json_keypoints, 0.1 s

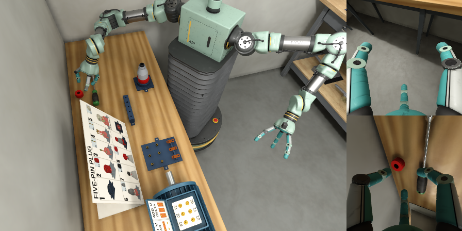R 585 -392 78, 42 -15 -89, -26 93 -28, 63, tips 0 -40 146, 34 20 146, -34 20 146. L 296 574 69, 76 3 -65, 24 -94 24, 142, tips 0 82 147, 71 -41 147, -71 -41 147. Base. Camera 965 411 992, -47 -28 -84, -59 80 6
{"right": {"points": [534.5, -373.3, 184.9, 595.5, -430.3, 89.1, 574.2, -353.1, 65.9], "thumb": [0.0, -40.0, 146.4], "index": [34.2, 19.7, 146.4], "middle": [-34.4, 19.9, 146.4]}, "left": {"points": [204.4, 571.0, 146.0, 315.6, 498.4, 88.2, 276.4, 650.6, 48.9], "thumb": [0.0, 82.0, 146.6], "index": [71.1, -41.1, 146.5], "middle": [-71.1, -41.1, 146.5]}, "base": [0.0, 0.0, 0.000]}

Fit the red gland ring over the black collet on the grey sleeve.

{"right": {"points": [585.9, -399.9, 178.8, 619.7, -450.8, 67.4, 600.8, -370.3, 56.2], "thumb": [0.0, -40.1, 146.4], "index": [34.3, 19.8, 146.2], "middle": [-34.0, 19.9, 146.3]}, "left": {"points": [204.4, 571.0, 146.1, 315.6, 498.4, 88.3, 276.3, 650.6, 48.9]}, "base": [0.0, 0.1, 0.000]}
